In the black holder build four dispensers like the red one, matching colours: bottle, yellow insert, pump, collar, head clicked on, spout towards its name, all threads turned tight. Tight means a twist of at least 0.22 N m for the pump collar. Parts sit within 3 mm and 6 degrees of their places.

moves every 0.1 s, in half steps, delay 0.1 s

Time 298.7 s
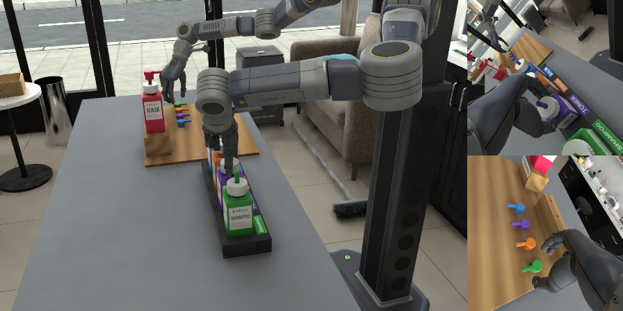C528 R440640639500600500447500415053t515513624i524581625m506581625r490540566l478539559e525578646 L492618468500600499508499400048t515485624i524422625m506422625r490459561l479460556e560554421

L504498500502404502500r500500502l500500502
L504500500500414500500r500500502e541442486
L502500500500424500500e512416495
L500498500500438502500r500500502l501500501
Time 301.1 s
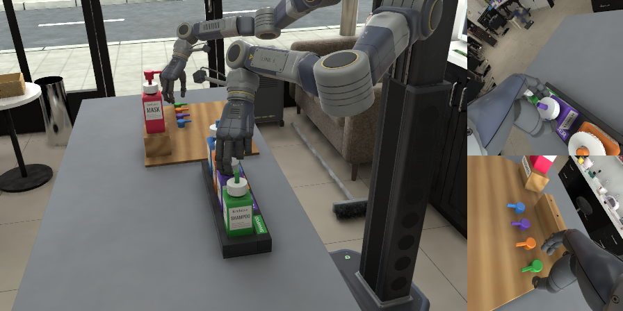C528 R440640639500600500447500415053t515513624i524581625m506581625r490540566l478539559e525578646 L492618468500600500523500597048t515485624i524422625m506422625r490460566l479461559e544561432

Lt500495500i500505500m500505500e508534506
L504500498500504500500
L504500498500508500500t500495500i500505500m500505500
L502500498500512502500t500496500i500505500m500505500
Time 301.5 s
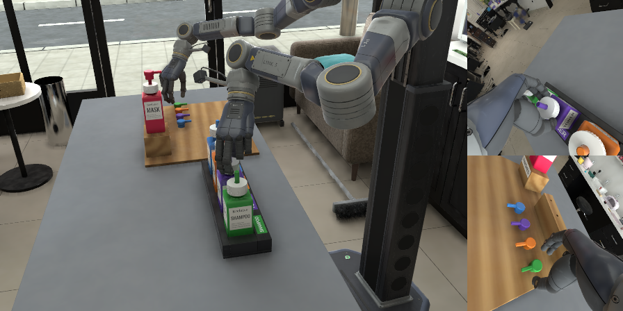C528 R440640639500600500447500415053t515513624i524581625m506581625r490540566l478539559e525578647 L492618468500600500525500597040t515481624i524426625m506426625r490460566l479461559e546567433

L502498498500520502500t500496500i500505500m500505500
L502500500500536500500t500498500i500501500m500501500
L502500500500558500500t501486497i499506499m500505498r500500498l500500499e540474466
L502500498500584500500t502475493i498511497m499510496r500500497l500500497
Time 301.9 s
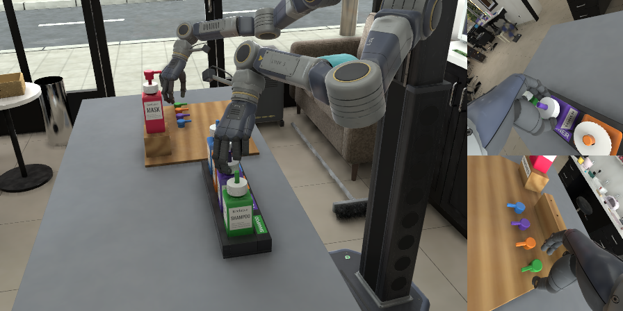C528 R440640639500600500447500415053t515513624i524581625m506581625r490540566l478539559e524578647 L492618468500600500545500589037t515480625i524428626m506429626r490460566l479461559e549565430

L504502498500602500500t502470491i498515496m499513495r500500497e589452444
L504502498502608500500t501472491r500500497l501500497
L504500498502606500500t501471491i499517496m500515495r500500497e590442462
L504500500502598500500r500500497l501499498
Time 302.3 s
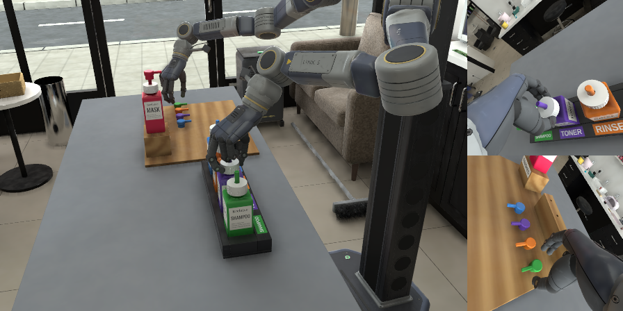C528 R440640639500600500447500415053t515513624i524581625m506581625r490540566l478539559e524578646 L492618468501600500594499534034t516478624i523428625m505429625r490460562l479461556e566556419

L502502500502588500500r500500497l500500498e537424486
L502502500502574500500
L502500498502560502500r500499497l500500498
L502500498500550500500
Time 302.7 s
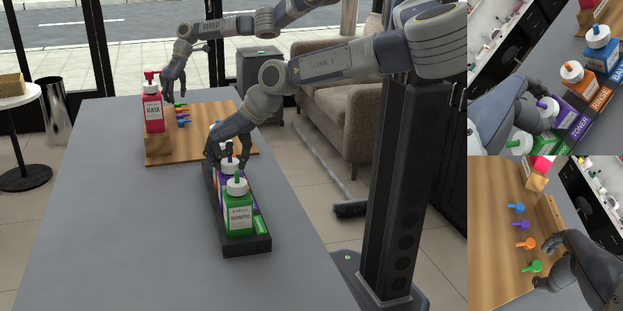C528 R440640639500600500447500415053t515513624i524581625m506581625r490540566l478539559e524578646 L492618468500600500596500473033t515478624i524429625m506430625r490460559l479460554e575540416

L500500496500548500500
L500500498500552500500r499499499l500499499e514564493
L502500500500562500500e516612497
L502500500500570500500e502622508
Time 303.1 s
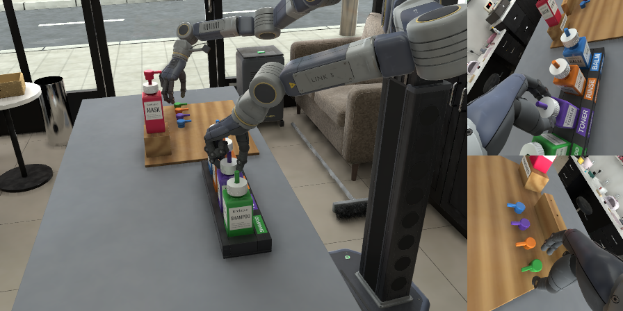C528 R440641639500600500447500415053t515513624i524581625m506581625r490540566l478539559e524578646 L492618468500600500579499439033t515478624i524429625m506430625r490459557l479459552e576541416

L502500500502564502500m500514496r500498499l500499499
L502500500502538502500
hold
L504500500498502500500
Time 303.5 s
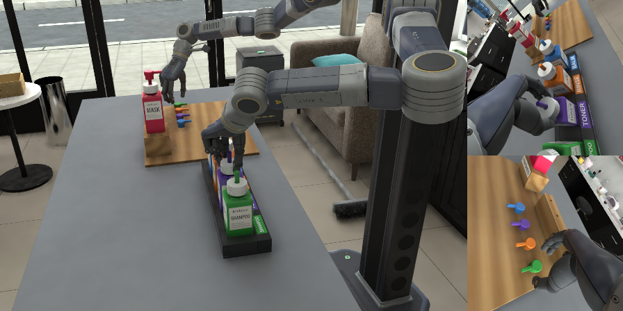C528 R440640639500600500447500415053t515513624i524581625m506581625r490540566l478539559e524578646 L492618468500600501553501415033t516478624i525429626m506430625r490457556l478458551e575558417

hold
L502500500500504500500
L502500500500516500500
L502500500500528500500
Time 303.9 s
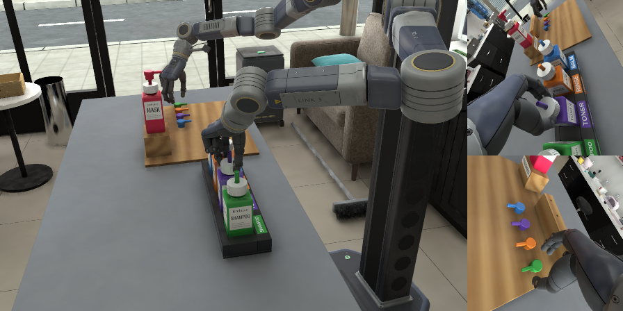C528 R440640639500600500447500415053t515513624i524581625m506581625r490540566l478539559e524578646 L492618468500600500551500414033t517478624i524429626m506430625r490457556l478458551e575558417

L502500500500532500500
L502500500500532500500
L504500498500532500500t498470490m500512495
L504500500500534500500
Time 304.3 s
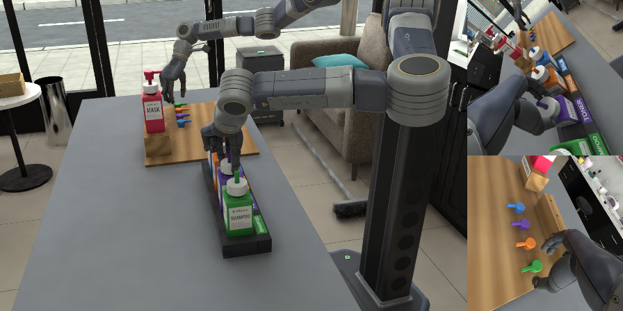C528 R440640639500600500447500415053t515513624i524581625m506581625r490540566l478539559e524578646 L492618468500600500529500404033t519478624i524429626m505431625r490457556l478458551e570560419

L504500500500534500500t496471490e463496510
L504500500500532500500
L504500500500532500500t493471491
L504500500500532500500
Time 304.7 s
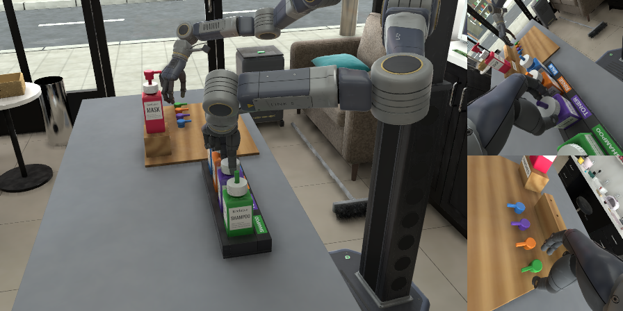C528 R440640639500600500447500415053t515513624i524581625m506581625r490540566l478539559e525578646 L492618468500600500506501400032t521477624i524429626m505431625r490457556l478458551e564560421

L504500498500524500500
L504500498500516500500t490471490
L504500500498514500500
L504500500498514500500t488472490i498517495
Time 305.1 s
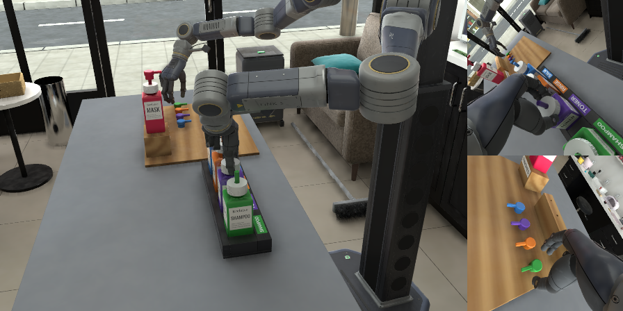C528 R440640639500600500447500415053t515513624i524581625m506581625r490540566l478539559e525578647 L492618468500600501492501400032t522477624i524429626m504431625r490457556l478458551e560560423

L504500498500514500500
L504500498500516500500e482492507
L504500498500524500500t486472490m502512495
L504500498500530500500
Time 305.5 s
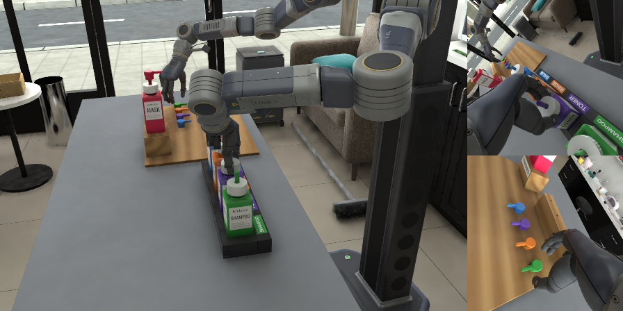C528 R440640639500600500447500415053t515513624i524581625m506581625r490540566l478539559e525578647 L492618468500600500483500402032t522477624i524429626m504431625r490457556l478458551e558559423

L504498498500494500500t485472490m503512496
hold
hold
hold
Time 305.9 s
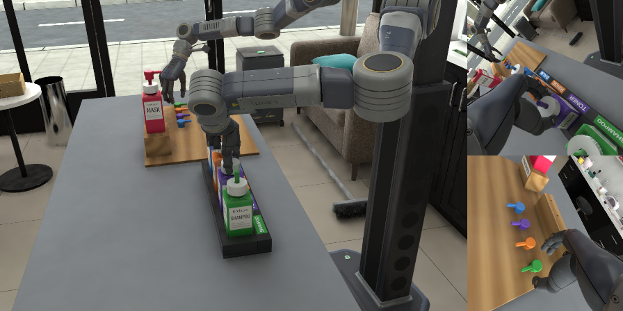C528 R440640639500600500447500415053t515513624i524581625m506581625r490540566l478539559e525578646 L492618468500600500485500401033t519477624i524429626m506431625r490457556l478458551e558560423

L502500500
Lt491480494i499512497m501509497
L502500500500498500500t497494499i500503499m500503499
L504498498500490500500t500501500i500499500m500499500
L504498498500472500500t499502500i500498500m500497500e523496489
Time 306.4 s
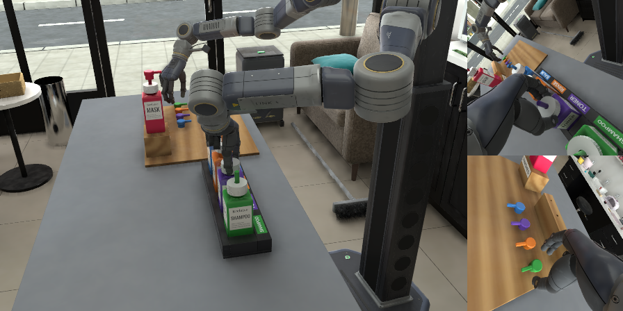C528 R440640639500600500447500415053t515513624i524581625m506581625r490540566l478539559e525578646 L492618468500600500487500401034t520479624i525428625m505431625r490457556l478458551e558560423

L502498498500452500500t499503500i499497500m500496500
L502498498500428500500t499504500i499496500m500495500
L504498500500412502500t498508500i499491500m500491500r500501502l500501501e573496477
L504496500500410502500i500494500m501492500r500502506l501502505
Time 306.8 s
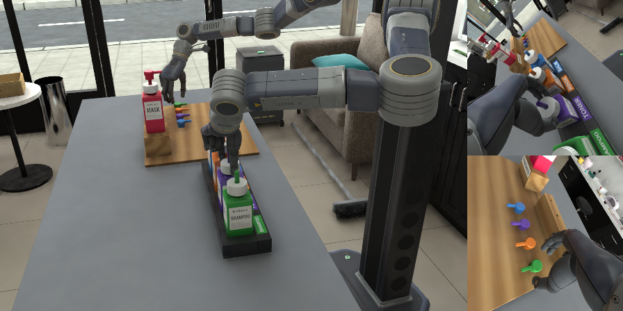C528 R440640639500600500447500415053t515513624i524581625m506581625r490540566l478539559e524578646 L492618468500600500530500405043t518483624i524424626m505425625r490457556l478458551e567560420

L502496500502412500500t497504500m501495500r500501504l500502504e553466482
L502498500502418500500r500503504l501502504
L502498500500426500500r500502504l501502503e522488495
L502498500500430500500e518520501
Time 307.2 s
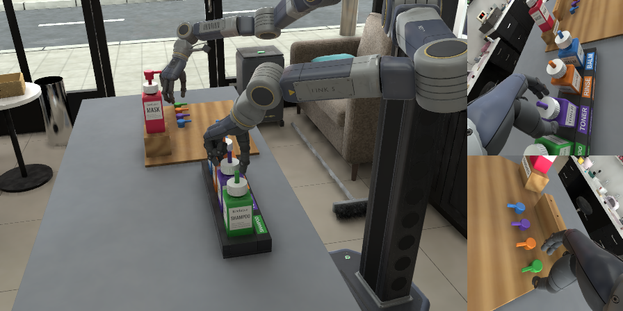C528 R440640639500600500447500415053t515513624i524581625m506581625r490540566l478539559e524578646 L492618468500600500581500441055t515488624i524419626m506418625r490460562l478461556e579553416

L502498500502430500500l500500502
L502498500500430500500r500499502
L500498500500424500500
R502498500 L498496498500414502500l500499501
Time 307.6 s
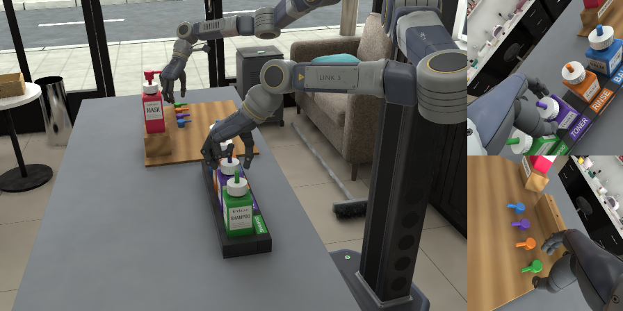C528 R440640639500600500447500415053t515513624i524581625m506581625r490540566l478539559e524578646 L493618468501600500599499489055t515488624i524419626m506418625r490460565l478462559e581558417

L498488498500420502500
L500472502500454500500
L502460510498480500500e460486504
L499456524498484500500
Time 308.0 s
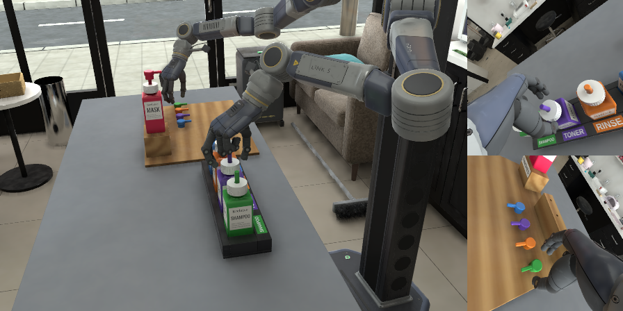C528 R440640639500600500447500415053t515513624i524581625m506581625r490540566l478539559e524578646 L492613469499600501594500534055t515488624i524419626m506418625r490460566l478461559e574567420

L496462534500476500500
L496476534500470498500
L497488528500468498500
L497492524500468500500
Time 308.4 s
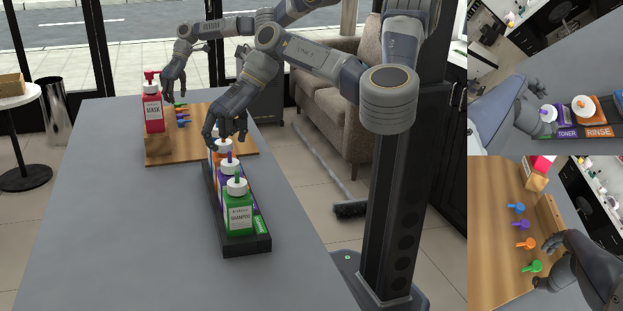C528 R440640639500600500447500415053t515513624i524581625m506581625r490540566l478539559e524578646 L491607476500600500586500551055t515488624i524419626m506418625r490460566l478461559e561565424

L499494522500468500500e442500533
L501494522500468500500e444494533
L499494522498468500500e444486533
L499492522500468500500e446476534
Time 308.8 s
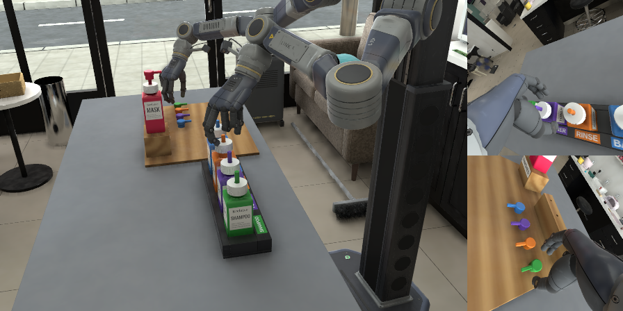C528 R440640639500600500447500415053t515513624i524581625m506581625r490540566l478539559e524578646 L490605481499600500571500571055t515488624i524419626m506418625r490460566l478461559e549566431

L499492522500470498500e448466532
L497494522500472498500e452466532
L497496522500476500500e461474530
L499498522500482500500e469482529
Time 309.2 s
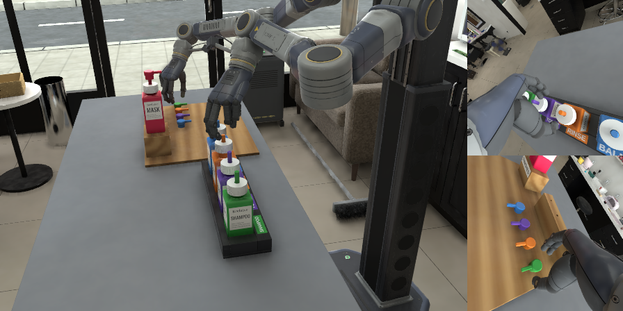C528 R440640639500600500447500415053t515513624i524581625m506581625r490540566l478539559e524578646 L489604486500600500553500585055t515488624i524419626m506418625r490460566l478461559e537560438

L501500520500488500500e475486525
L499502516500494500500e483490515
L500504510e490492510
L502502504500498500500e494492506
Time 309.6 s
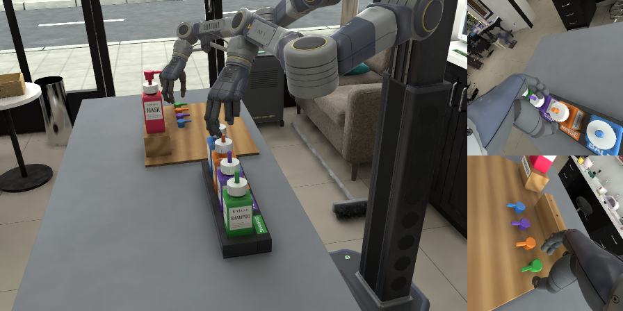C528 R440640639500600500447500415053t515513624i524581625m506581625r490540566l478539559e525578646 L488604490500600500546500589055t515488624i524419626m506418625r490460566l478461559e532556443

hold
hold
hold
L502514498t500495500i500505500m500505500e500492496
L502530496
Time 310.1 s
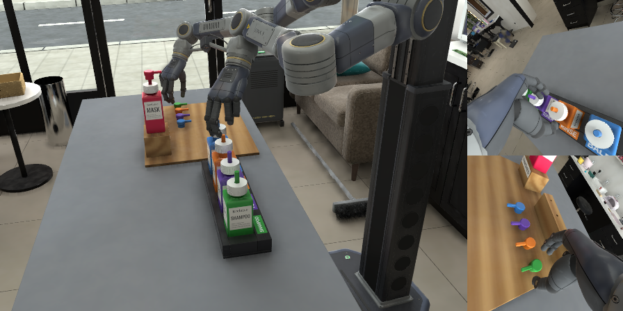C528 R440640639500600500447500415053t515513624i524581625m506581625r490540566l478539559e524578646 L488605491500600500546500589055t515488624i524419626m506418625r490460566l478461559e531555444

L502540496t500495500i500505500m500505500
L502544498t500496500i500505500m500505500
L502534498500504500500t500496500i500506500m500505500
L502520498500508500500t500496500i500505500m500505500
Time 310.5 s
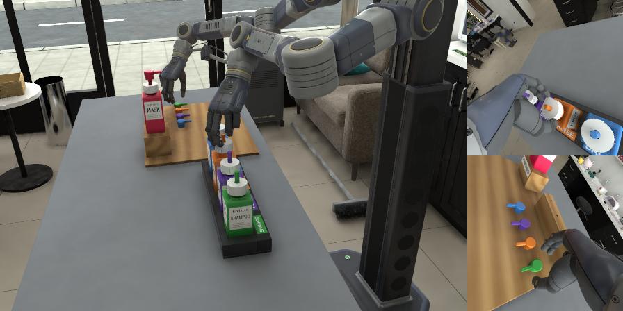C528 R440640639500600500447500415053t515513624i524581625m506581625r490540566l478539559e524578646 L488613490500600500546500589043t515483624i524425626m506425625r490460566l478461559e532558444

L502510498502512500500t500496500i500506500m500505500
L504504498502518502500t500497500i500502500m500501500e509492488
L504502500500532500500t500489498i499505499m500504499r500500498l501500499
L502502500500550500500t501482496i499508498m500507498r500500497l501500497
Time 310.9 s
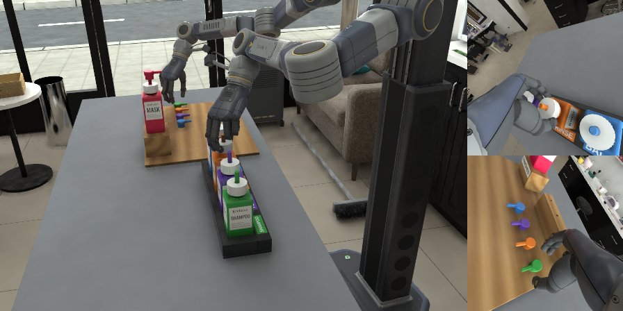C528 R440640639500600500447500415053t515513624i524581625m506581625r490540566l478539559e525578646 L488616490500600500554500584037t516481625i524429626m506429626r490460566l478461559e533558442

L502502498500576500500t501480495i499511497m500508497r500500497e546468448
L504502498500598500500t501479495i499513497m500510497r500500497l501500497e569452429
L504502498502608500500r500500497
L504502498502608500500r500500497l501499498e583454444
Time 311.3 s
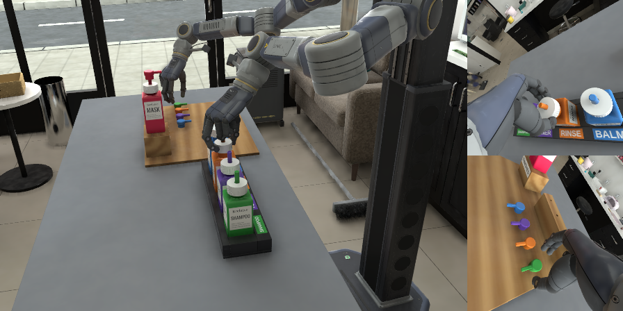C528 R440640639500600500447500415053t515513624i524581625m506581625r490540566l478539559e524578646 L488616490500600499589500545034t516479624i524430625m506430625r490460562l479461556e543551431

L504502500500596500500r500500497l500500498
L506502500500584500500
L506502498502576498500r500499498l500500498
L504502498502564498500e502434506
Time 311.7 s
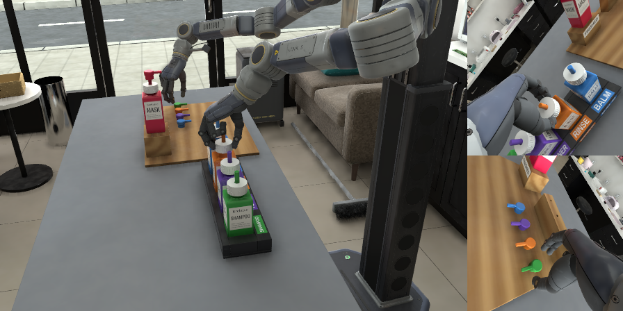C528 R440640639500600500447500415053t515513624i524581625m506581625r490540566l478539559e524578646 L488616490500600499597500475034t515479624i524430625m506430625r490460559l479461554e556540422

L502502496500552500500
L500502496500548500500r499499499l500499499
L502502498500548500500e511558488
L502502498500556500500
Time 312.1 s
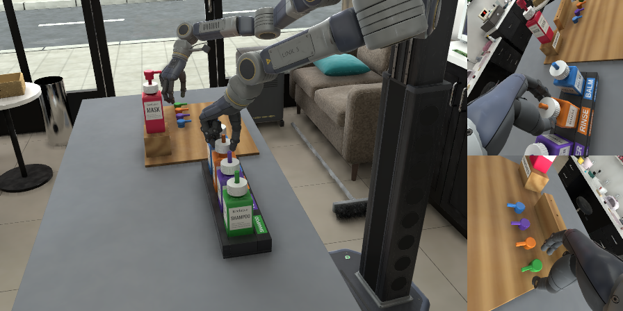C528 R440640639500600500447500415053t515513624i524581625m506581625r490540566l478539559e524578646 L488616490500600499578499437034t515479624i524430625m506430625r490459557l479460552e557532423

L504502496502566498500r500499499l500499499
L504502498502572498500
L504502500500584500500e459552524
L504502500498600500500
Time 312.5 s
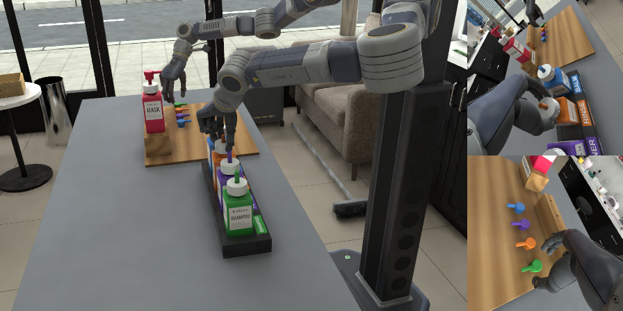C528 R440640639500600500447500415053t515513624i524581625m506581625r490540566l478539559e524578646 L488616490500600500541500409034t515479624i524430625m506430625r490458556l478459551e558549422

L504502500498608498500e417524554
L502502498500610498500e409506566
L502502498500612498500
L504502498498612498500e412490584
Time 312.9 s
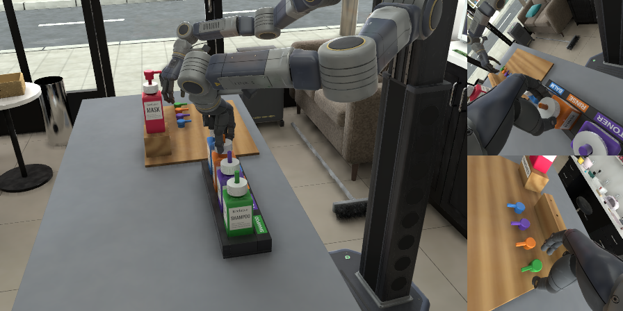C528 R440640639500600500447500415053t515513624i524581625m506581625r490540566l478539559e524578646 L488616490499600500466500406034t515479624i524430625m506430625r490458556l478459551e543554432

L504500498498582498500
L502500498498538500500
hold
hold
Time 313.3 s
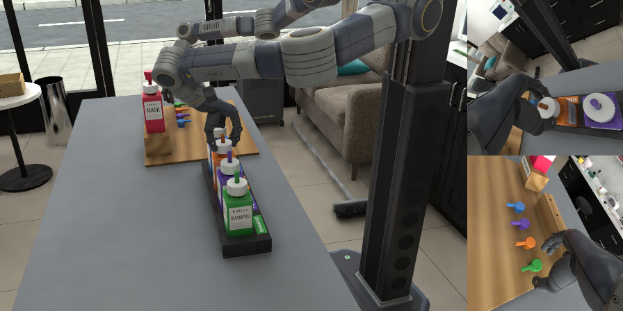C528 R440641639500600500447500415053t515513624i524581625m506581625r490540566l478539559e525578647 L488616491500600500420500440034t515479624i524430625m506430625r490458556l478459551e531552443

hold
hold
Lt502480495i498511497r500499499
L502500498500494500500t501490498i499506499m500504499
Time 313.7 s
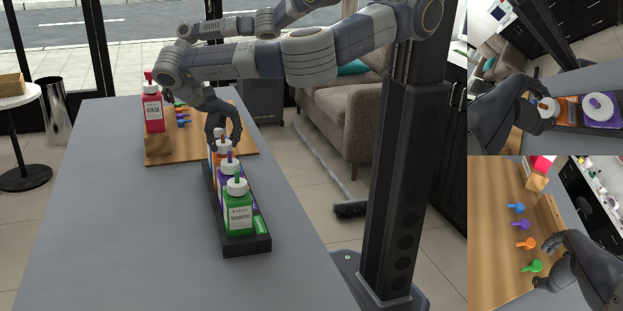C528 R440640639500600500447500415053t515513624i524581625m506581625r490540566l478539559e525578647 L488616490500600500420500440034t515479624i524430625m506430625r490458556l478459551e530552444

L504498498500486500500t500501500i501500500m500499500r500501500
L504498498500470500500t500501500i500498500m500498500r500501501
L502498498500452500500t500502500i500497500m500497500e527502469
L502500498500428500500t501503500i500496500m500497500
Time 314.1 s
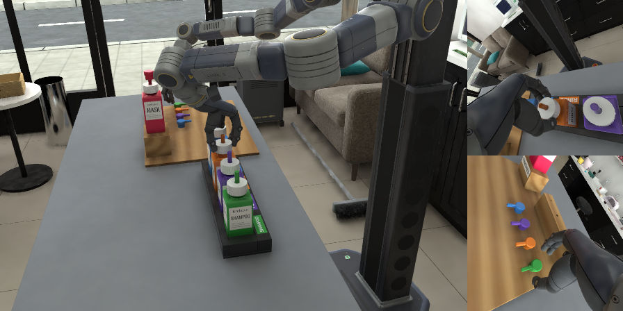C528 R440640639500600500447500415053t515513624i524581625m506581625r490540566l478539559e525578647 L488616490500600500427500431038t515481624i525429626m507428625r490458556l478459551e533553441

L504500498500410500500t501505500i500494500m500494500r500501502l500501501e565506441
L504498498500402502500t500503500r500501504l501502505
L504498498500402502500i499497500l500501504e577498446
L504498500502402500500r500501506l500501503e572484453
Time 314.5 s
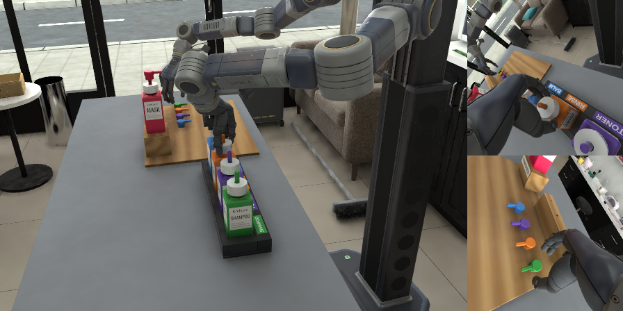C528 R440640639500600500447500415053t515513624i524581625m506581625r490540566l478539559e525578646 L488616490500600499481499402048t515485624i525422626m507422625r490459559l478460553e546554429

L502498500502404500500l500500502
Re494500498 L500498500502416502500r500500504e537440478
L502498500500430502500t500499500r500500502l501500502
L502498498500436500500e496412506
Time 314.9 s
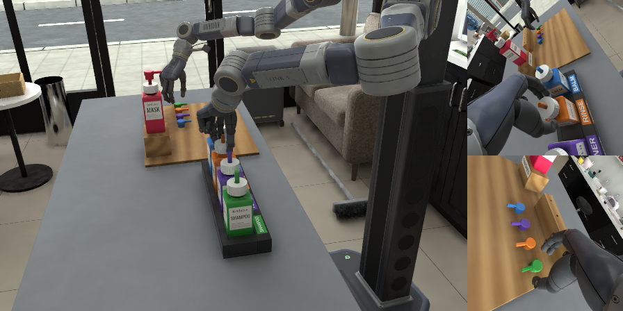C528 R440640639500600500447500415053t515513624i524581625m506581625r490540566l478539559e524578646 L488616490500600500549499413049t515485624i524422626m507421625r490460564l478461556e558546421

L502498500502442500500r500500501l500500502
L502498502502450500500l500500502e485448513
L504498502502454500500e496504502
L504500500500454500500e504544490
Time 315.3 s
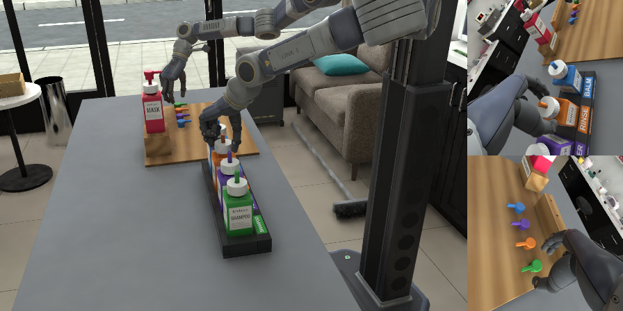C528 R440640639500600500447500415053t515513624i524581625m506581625r490540566l478539559e524578646 L488616490501600499580499441048t515485624i524422626m507421625r490460566l478461559e557529423

L502500498500446500500
L500498498500430502500
L498498500500418502500
L498498500500408502500e442554533
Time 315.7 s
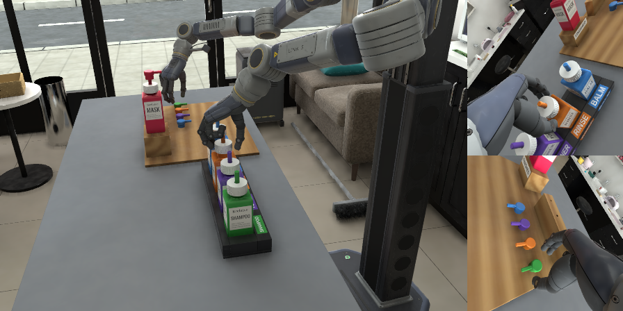C528 R440640639500600500447500415053t515513624i524581625m506581625r490540566l478539559e524578646 L489616490501600500598499479048t515485624i524422626m507421625r490460566l479461559e557541422

L500500500498402500500
L500498500498400500500e419546560
L502500498498400500500e423542568
L504500498498400500500e428536575
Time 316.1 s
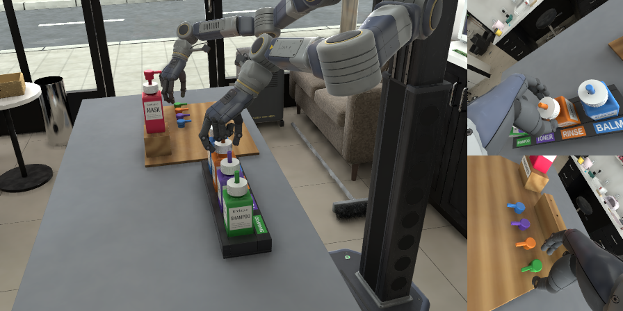C528 R440640639500600500447500415053t515513624i524581625m506581625r490540566l478539559e524578646 L488616490500600501588500548048t515485624i524422626m507421625r490460566l479461559e543552431

L504500500498410498500e437508569
L504500500498446498500
hold
hold
